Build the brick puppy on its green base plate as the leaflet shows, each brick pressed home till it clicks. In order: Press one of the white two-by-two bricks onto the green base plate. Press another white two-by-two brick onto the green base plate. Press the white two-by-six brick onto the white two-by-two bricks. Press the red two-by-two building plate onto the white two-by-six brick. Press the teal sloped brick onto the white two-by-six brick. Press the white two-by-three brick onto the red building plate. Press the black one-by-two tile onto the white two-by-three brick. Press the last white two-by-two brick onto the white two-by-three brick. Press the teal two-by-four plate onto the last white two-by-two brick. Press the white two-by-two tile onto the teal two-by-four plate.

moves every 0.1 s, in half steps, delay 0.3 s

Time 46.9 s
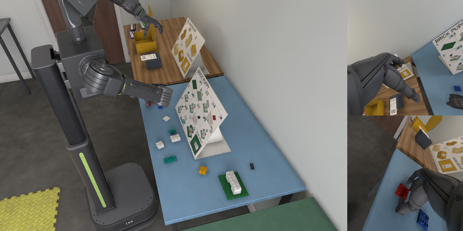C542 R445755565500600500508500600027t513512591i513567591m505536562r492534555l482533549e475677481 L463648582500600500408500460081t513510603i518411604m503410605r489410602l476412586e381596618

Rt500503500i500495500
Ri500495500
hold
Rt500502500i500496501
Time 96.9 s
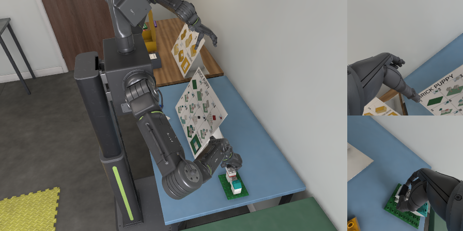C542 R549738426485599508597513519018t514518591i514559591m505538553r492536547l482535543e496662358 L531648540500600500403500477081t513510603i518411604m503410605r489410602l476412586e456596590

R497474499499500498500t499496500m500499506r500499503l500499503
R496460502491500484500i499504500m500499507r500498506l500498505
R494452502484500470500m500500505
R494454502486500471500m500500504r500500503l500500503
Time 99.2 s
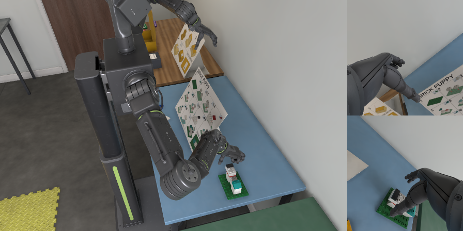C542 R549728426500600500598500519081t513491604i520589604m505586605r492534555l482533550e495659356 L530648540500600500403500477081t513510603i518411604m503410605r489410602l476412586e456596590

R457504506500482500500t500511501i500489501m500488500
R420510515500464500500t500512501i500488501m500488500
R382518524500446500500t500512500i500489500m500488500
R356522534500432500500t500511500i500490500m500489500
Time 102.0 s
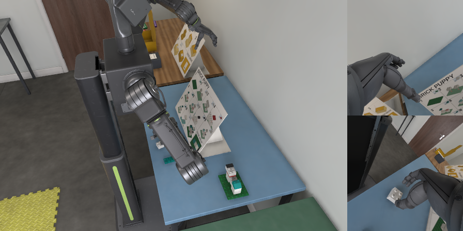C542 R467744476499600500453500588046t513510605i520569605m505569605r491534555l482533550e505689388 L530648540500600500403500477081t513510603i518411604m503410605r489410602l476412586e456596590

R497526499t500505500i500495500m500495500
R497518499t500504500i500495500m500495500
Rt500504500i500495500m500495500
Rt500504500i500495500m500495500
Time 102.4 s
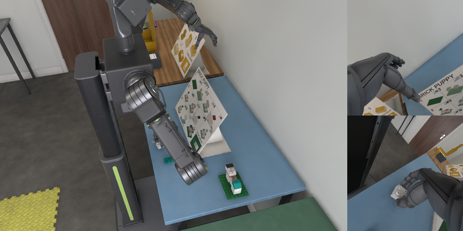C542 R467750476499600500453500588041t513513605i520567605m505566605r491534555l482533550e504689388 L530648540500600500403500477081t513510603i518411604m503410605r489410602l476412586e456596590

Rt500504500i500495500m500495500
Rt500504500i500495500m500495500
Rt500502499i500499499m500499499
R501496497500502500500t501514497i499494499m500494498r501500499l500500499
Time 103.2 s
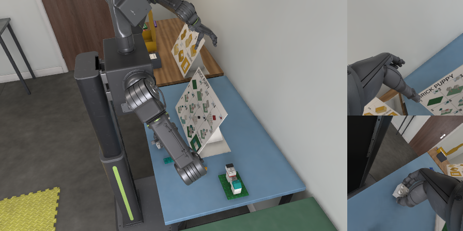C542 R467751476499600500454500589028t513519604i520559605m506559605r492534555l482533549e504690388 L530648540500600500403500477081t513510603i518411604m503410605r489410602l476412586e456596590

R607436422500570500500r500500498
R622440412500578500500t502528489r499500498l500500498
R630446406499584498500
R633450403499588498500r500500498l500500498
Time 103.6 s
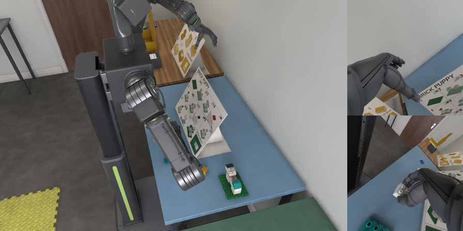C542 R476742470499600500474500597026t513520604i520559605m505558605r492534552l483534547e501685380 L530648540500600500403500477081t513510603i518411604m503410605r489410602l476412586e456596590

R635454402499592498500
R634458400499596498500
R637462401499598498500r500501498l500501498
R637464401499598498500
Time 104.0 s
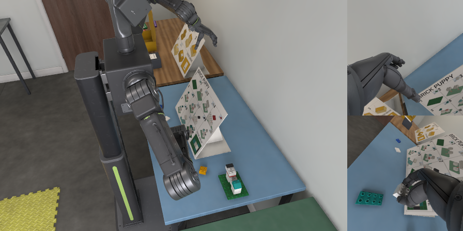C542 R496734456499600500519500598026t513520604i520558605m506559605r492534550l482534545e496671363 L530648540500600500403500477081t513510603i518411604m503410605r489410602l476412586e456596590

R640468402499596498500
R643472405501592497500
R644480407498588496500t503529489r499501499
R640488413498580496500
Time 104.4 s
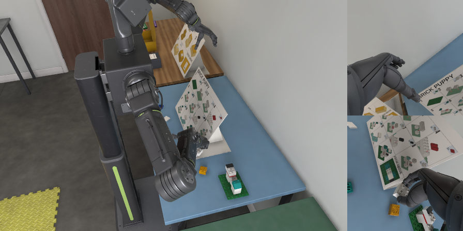C542 R518728441498600500566501575026t513520604i520558605m506559605r492535548l482535543e492658354 L530648540500600500403500477081t513510603i518411604m503410605r489410602l476412586e456596590

R623504424499566498500e518500508
R600518438499550498500e517512510
R567530458499532498500
R538534476
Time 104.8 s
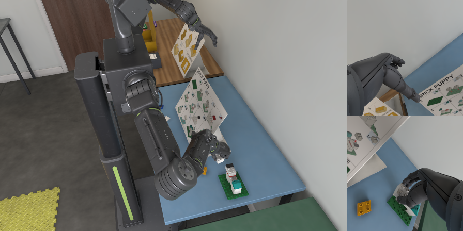C542 R540725427499600500592501538026t513520604i520558605m506559605r491535547l482535543e492652352 L530648540500600500403500477081t513510603i518411604m503410605r489410602l476412586e456596590

R515526490
R505516496499502498500
R499506498
hold
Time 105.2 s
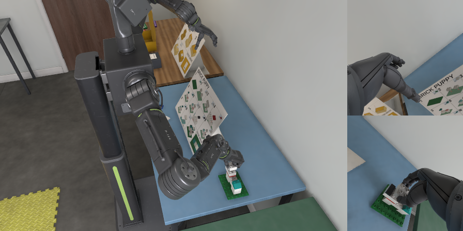C542 R551730420499600500598501522026t513520604i520558605m506559605r491535547l482535543e494654354 L531648540500600500403500477081t513510603i518411604m503410605r489410602l476412586e456596590

hold
R496502500499502498500
R496506500501502497500
R496508500501502497500t504529489r500501500
R496510500
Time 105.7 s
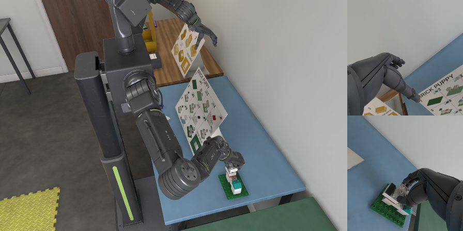C542 R551731420500600500598500521026t513520604i520558605m506559605r491535547l482535543e494656354 L530648540500600500403500477081t513510603i518411604m503410605r489410602l476412586e456596590

R496506502
R497504503
R497502503
R498504501
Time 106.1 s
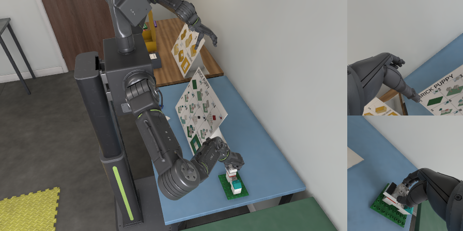C542 R551732420501600501598499520026t513520604i520558605m506558605r491536547l482535543e494656355 L530648540500600500403500477081t513510603i518411604m503410605r489410602l476412586e456596590

R498506501
R498510501
R498516501
R497520499
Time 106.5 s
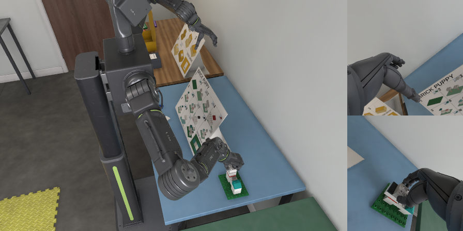C542 R551733420501600501598499520026t513520604i520558605m506558605r491536547l482535543e494657355 L530648540500600500403500477081t513510603i518411604m503410605r489410602l476412586e456596590

R497518499
hold
hold
R497508499t503522493i499489497m499489496
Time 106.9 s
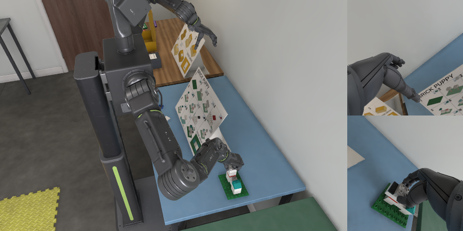C542 R551734420501600501598499520026t513520604i520558605m506558605r491536547l482535543e494658355 L530648540500600500403500477081t513510603i518411604m503410605r489410602l476412586e456596590

R497502499t501508498i500496499m499496499
R497500499t500499500i500501500m500501500
R497498499t500499500i500501500
Rt500499500i500502500m501502500
R497496499t500498500i500502500m500502500
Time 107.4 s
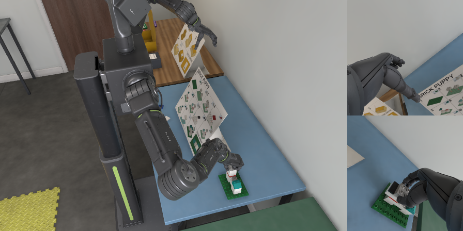C542 R551734420501600501598499520027t513519604i520559605m505559605r491536547l482535543e494658355 L530648540500600500403500477081t513510603i518411604m503410605r489410602l476412586e456596590

R497488499t500494500i500506500m500506500r500499501l500500501
R498478501t500491500i500509500m500509500l501498502
R498466501t500493500i500507500m500507500r500498505l500499504
R498460501499500503500t500497500i500503500m499503500r500499504l500499503
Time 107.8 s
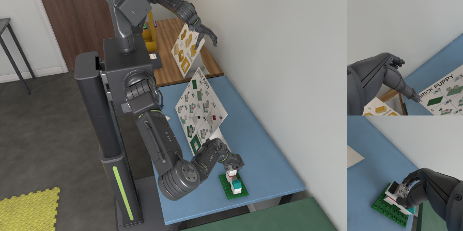C542 R551734420501600501598499520032t513517604i520561605m506561605r491536547l482535543e494658355 L530648540500600500403500477081t513510603i518411604m503410605r489410602l476412586e456596590

R498460501
R498466501r500500502l500500503
R498478501
Rr500500502
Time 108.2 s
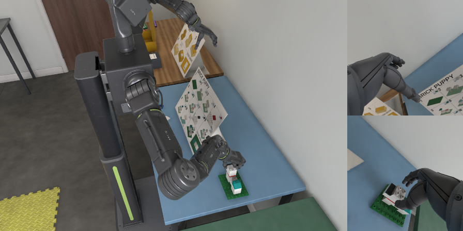C542 R551729420500600500598500520047t512509604i520569605m506569605r491534551l482533546e494655354 L530648540500600500403500477081t513510603i518411604m503410605r489410602l476412586e456596590

Rr500500502
Rl501500501
R497498499r500500502
hold
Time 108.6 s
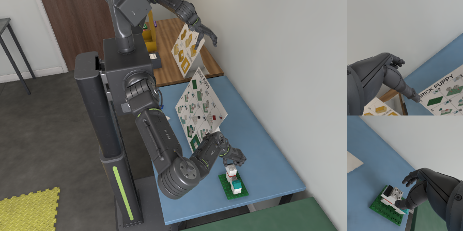C542 R551726420500600500598500520046t512510604i520568605m505569605r492534553l481533549e494653354 L530648540500600500403500477081t513510603i518411604m503410605r489410602l476412586e456596590

hold
Rt500498501i499503501m500496499
Rt500492501i497510501m499485491
Rt500485500i495514500m499474477
Rt500483499i495514499m500473467
Rt500487498i495512498m500483468
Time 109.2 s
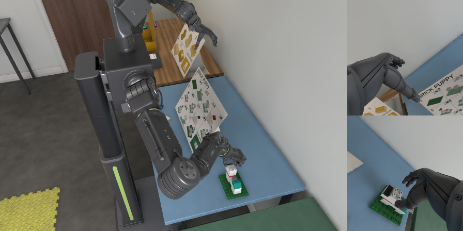C542 R550726420500600500598500520047t512509605i520570606m505566604r492534555l482533550e494653353 L530648540500600500403500477081t513510603i518411604m503410605r489410602l476412586e456596590

hold
Rm501498493
Rm501500497
R496498502500498500500t500503501i499497501
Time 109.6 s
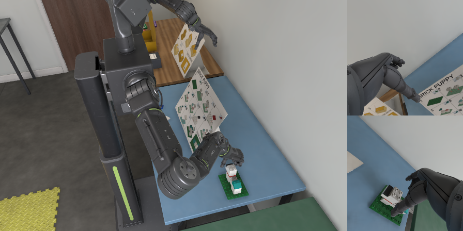C542 R550726420500600500598500520059t512491604i514588604m504537568r492534555l482533550e494653353 L530648540500600500403500477081t513510603i518411604m503410605r489410602l476412586e456596590

R481498508500484500500t501508501i500492499
R462498518500466500500t500511497i500488493
R429498533500442500500t500511493i500488489
R400500547502422499500t499511487i500490487
R374506557502408499500t500511489i500497494
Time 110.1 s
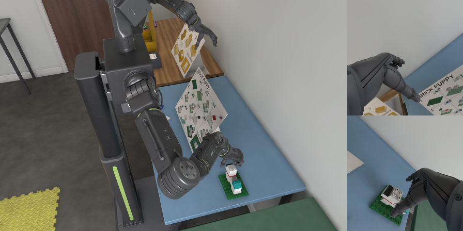C542 R550725420500600500598500522055t513492604i512584605m506537563r492534555l482533550e494653353 L531648540500600500403500477081t513510603i518411604m503410605r489410602l476412586e456596590

R360512563502400499500t500504493i500497496
R350522567501398502500t500503497i500497499
R347530570501398502500t500499500i500499499
R345538571503400501500t500505499i500495499m500500498r500500499l500500499
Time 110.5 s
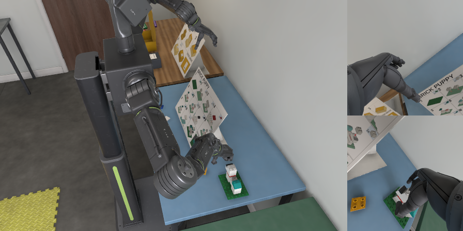C542 R537726426500600500583500556033t513508594i513569592m506537563r492534555l482533550e491648351 L530648540500600500403500477081t513510603i518411604m503410605r489410602l476412586e456596590

R345546571503402501500t500500501i500499500m500500499r500499500l500499500
R347554570503404501500t501505499i501495499m500500499r500500499
R353562568503406501500t500500499i500501500m500500501r500500501e530586548
R370568561501416502500t500500499
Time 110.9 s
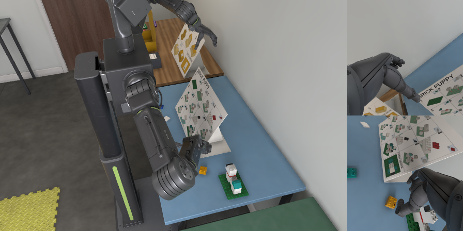C542 R514730437500600499542501591029t513510591i513567591m506537563r492534555l482533550e491651352 L530648540500600500403500477081t513510603i518411604m503410605r489410602l476412586e456596590

R391568551501428502500
R422562536500448500500
R450554520500468500500
R473536509
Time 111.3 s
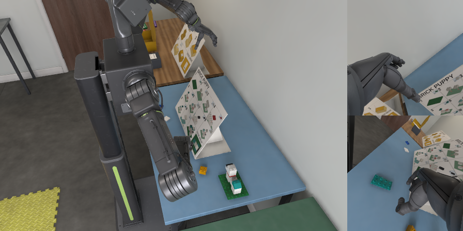C542 R491740448500600500493500600026t513513590i513565591m506537562r492534555l482532550e494664358 L530648540500600500403500477081t513510603i518411604m503410605r489410602l476412586e456596590

R486520503
hold
hold
hold
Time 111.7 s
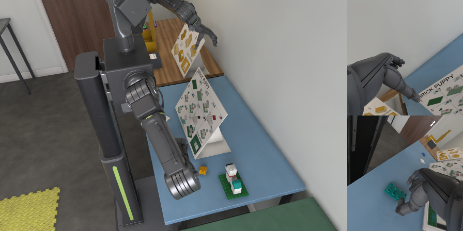C542 R482749452500600500471500596027t513512590i513566591m506537563r492534556l482532550e496673364 L530648540500600500403500477081t513510603i518411604m503410605r489410602l476412586e456596590

hold
R499514498
R498528496
R498536494
R497532497
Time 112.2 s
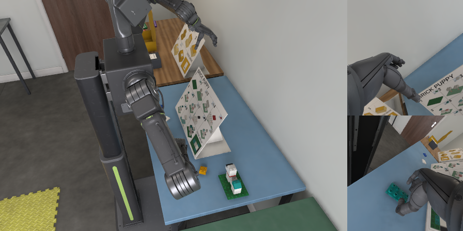C542 R481750452500600500470500595027t513512590i513566591m506537563r492534556l482532550e496673365 L530648540500600500403500477081t513510603i518411604m503410605r489410602l476412586e456596590

R497526499
R497518499t500502500i500497500
Rt501504500i501495500
hold
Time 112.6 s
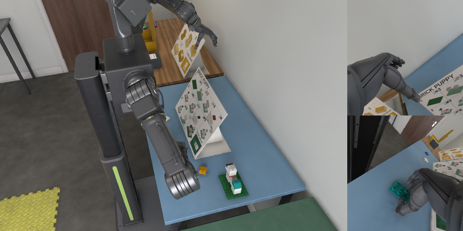C542 R481754452500600500470500595027t513512590i513566591m506537563r492534556l482532550e496675366 L530648540500600500403500477081t513510603i518411604m503410605r489410602l476412586e456596590

Rt501504500i501496501
Ri500496501
Ri500496501
Rt500502500i500496500
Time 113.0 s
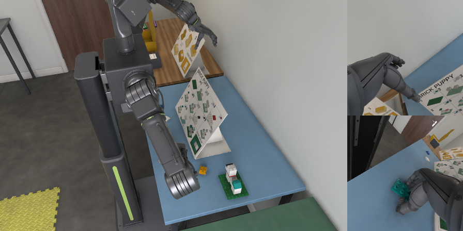C542 R481756452500600500470500595023t513514590i514562591m506537563r492534556l482532550e496676367 L530648540500600500403500477081t513510603i518411604m503410605r489410602l476412586e456596590

Rt500503500i500496500
Rt500501500i500499500
Rt500503499i500497499m500500498r500500498l500501499
R501500497t500504499m500500497l501500498
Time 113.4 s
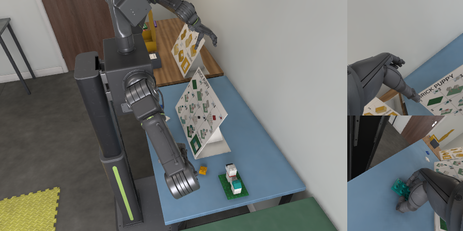C542 R481756452500600500470500595018t514517590i514559591m506537563r492534556l482532550e496676367 L530648540500600500403500477081t513510603i518411604m503410605r489410602l476412586e456596590

R505484496i501495499r500500497
R514462492t500504499m500500497l501500498
R540436482498502501500m500500497r500500498l501500498
R569420468496504500500
R595416457494504500500m500500497r500500498l500500498
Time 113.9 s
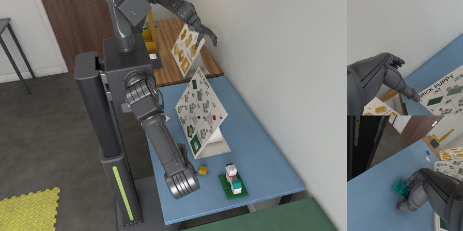C542 R481756452500600500470500595017t514519590i514559591m506537560r492534554l482533548e496676366 L530648540500600500403500477081t513510603i518411604m503410605r489410602l476412586e456596590

R611416449494504500500
R622420444494506500500
R626424444494506500500m500500498r500500498l500501499
R629430441494506500500
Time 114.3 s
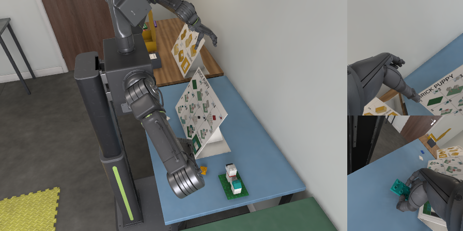C542 R490745448500600498471502596016t514519591i514559591m506537557r492534552l483533546e500666362 L530648540500600500403500477081t513510603i518411604m503410605r489410602l476412586e456596590

R633436440494506500500
R637442438494506500500
R638450440494506500500m500501499r500501499l500501499
R639458439494504500500
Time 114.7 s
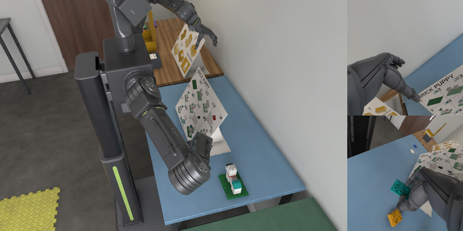C542 R510733439500600494474505596016t514519591i514559591m506537554r492534550l482534545e501653357 L530648540500600500403500477081t513510603i518411604m503410605r489410602l476412586e456596590

R638470440494504500500
R623494446494504500500
R600518455496504500500r500501499
R565534469
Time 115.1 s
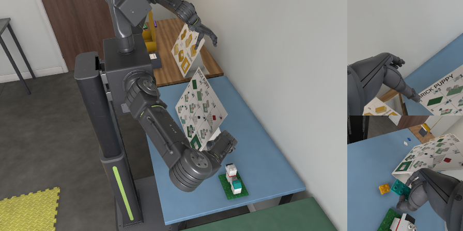C542 R532725429499600491477509597016t514519591i514559591m506537553r492534549l482534544e503647356 L530648540500600500403500477081t513510603i518411604m503410605r489410602l476412586e456596590

R534540482497502499500
R512530493
hold
hold
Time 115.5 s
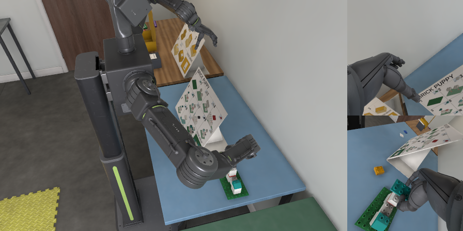C542 R549726421498599489479510597017t514519591i514559591m506538553r492535548l482535544e507650360 L531648540500600500403500477081t513510603i518411604m503410605r489410602l476412586e456596590

hold
hold
hold
R496504500497504499500
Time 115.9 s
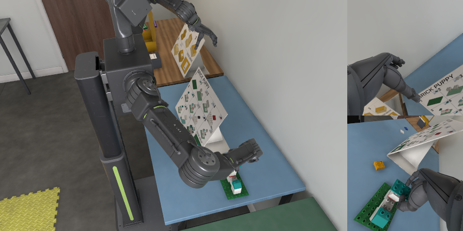C542 R551730420498599488479511597017t514519591i514559591m506538553r492535548l482535544e508651361 L530648540500600500403500477081t513510603i518411604m503410605r489410602l476412586e456596590

R496506500495508498500
R496508500
R497510499
R498510501
R498508501
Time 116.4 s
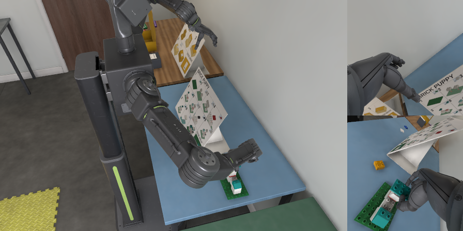C542 R551731420499599487481512597017t514519591i514559591m506538553r492535548l482535544e508652361 L531648540500600500403500477081t513510603i518411604m503410605r489410602l476412586e456596590

R498506501
Re505494502
hold
hold
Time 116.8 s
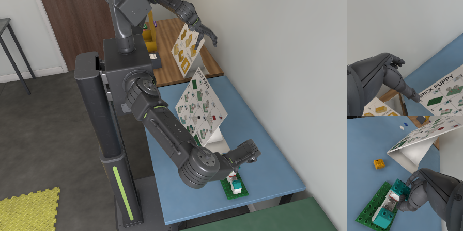C542 R551732420499599486483514598017t514519591i514559591m506538553r492535548l482535544e508652361 L530648540500600500403500477081t513510603i518411604m503410605r489410602l476412586e456596590

hold
hold
Rt501505499i500493498m500500501
R498504501t501509497i501489496
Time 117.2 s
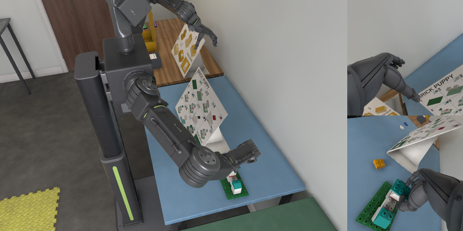C542 R551732420499599486483514598017t514519590i514559591m506538553r492535548l482535544e509651361 L530648540500600500403500477081t513510603i518411604m503410605r489410602l476412586e456596590

R498508501t502513496i502486495
R497512499m500500499
R497516499t502514495i503486494r499501499l500500499
R497518499
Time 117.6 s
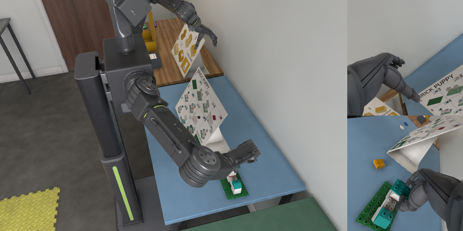C542 R551733420499599486483514598017t514519591i514559591m506538554r492535548l482535544e509651361 L530648540500600500403500477081t513510603i518411604m503410605r489410602l476412586e456596590

R497516499
hold
hold
hold
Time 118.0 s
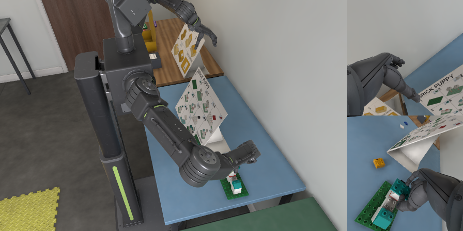C542 R551734420499599486483514598017t515519590i515559591m506538553r491536547l482535543e509652362 L530648540500600500403500477081t513510603i518411604m503410605r489410602l476412586e456596590

R496508500t501512497i501487496
R496502500t500506499i500494499
R496500500t500499500i500500501
R497498499i500501500
Rt500498500i500502500
R496492500t500497500i500503500
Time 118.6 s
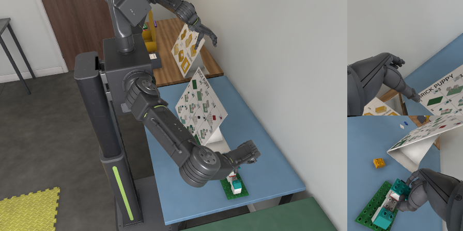C542 R551734420499599486483514598017t514519590i515558591m506538553r491536547l482535543e509652362 L530648540500600500403500477081t513510603i518411604m503410605r489410602l476412586e456596590

R491470504500498500500t500495500i500504500
R481446512500496500500t499495500i499506500m500499504r500499504l500500502
R447436534502490499500m500498506r500499503l500499502
R409442558504484500500i498503500m500499506r500498506l501498505
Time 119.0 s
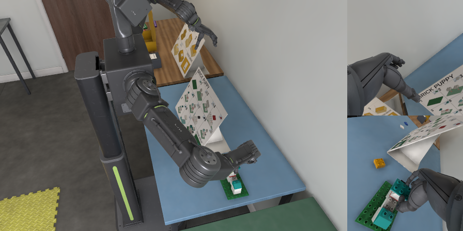C542 R551733420499599486483514598020t515517590i515560591m506538553r491536547l482535543e509652362 L531648540500600500403500477081t513510603i518411604m503410605r489410602l476412586e456596590

R378460582504480500500m500500505r500500503l500499503
R360480598505476502500m500501504r500501503l500500502
R354498609505476502500r500500502l500500501
R353508616507474501500r500500502l501500501
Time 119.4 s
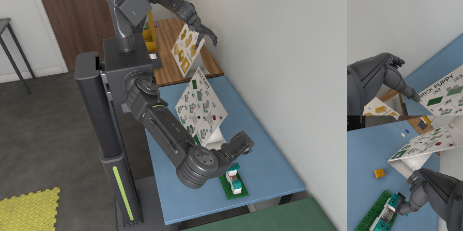C542 R542724426500599487477513597026t514512590i514566591m506536559r491534552l482533546e507648359 L531648540500600500403500477081t513510603i518411604m503410605r489410602l476412586e456596590

R356514623507476501500l501500501e543558552
R360516628507476501500r500500501l501500501
R367518634507476501500r500499501l500500501
R372518638507474501500l500500501
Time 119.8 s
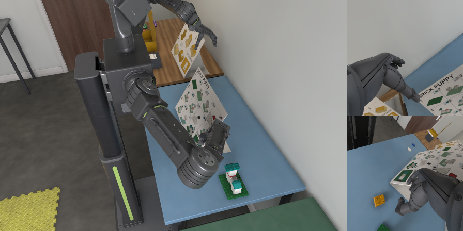C542 R520724443501599489464511593027t514512590i513566591m506537562r491535554l482533548e508651361 L530648540500600500403500477081t513510603i518411604m503410605r489410602l476412586e456596590

R382518645508474503500l500500501
R390518650507474501500
R400520657507476501500
R408522662507474501500
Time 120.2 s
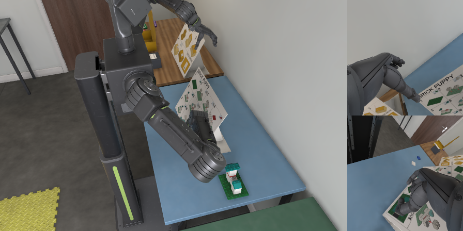C542 R499727464502600492452508587027t514512590i513566591m506537562r491534555l482533549e516664374 L530648540500600500403500476081t513510603i518411604m503410605r489410602l476412586e456596590

R421522668507474501500
R434524671507474501500
R446530675507474501500
R457540671508474503500
